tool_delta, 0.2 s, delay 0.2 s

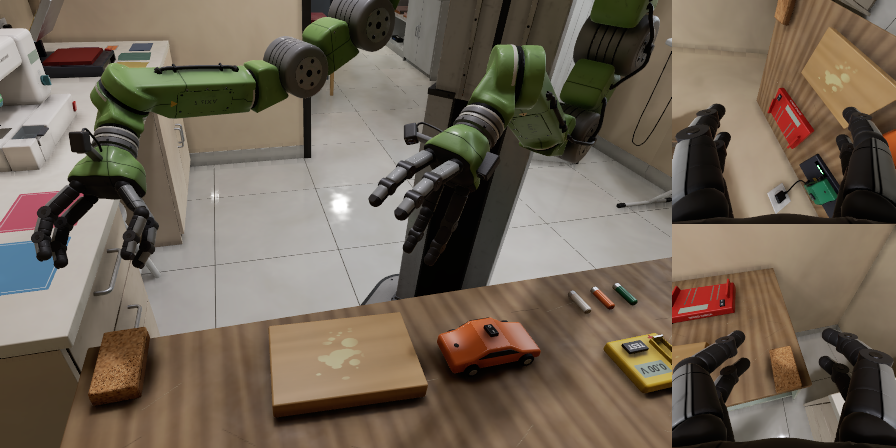R -305 366 425, 3 55 -83, -100 1 -3, 86, tips 18 -51 146, 18 51 147, -18 51 147, -18 -51 147. L 101 313 427, -56 60 -57, 42 80 43, 126, tips 18 74 147, 18 -74 147, -18 -74 147, -18 74 147. Camera 559, 2 58 81, 100 -3 0

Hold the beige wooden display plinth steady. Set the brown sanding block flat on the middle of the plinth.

R493500505500500500501t500499500i500499500m500499500r500501500 L499507505
